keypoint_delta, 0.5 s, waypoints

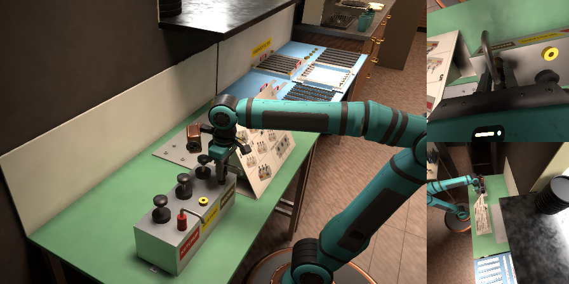R 47 704 901, 0 100 0, -48 0 -88, 24. Base. Camera 1666, 2 54 84, 100 -3 0

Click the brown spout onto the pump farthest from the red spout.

R500501500510501517490501482 B500500500
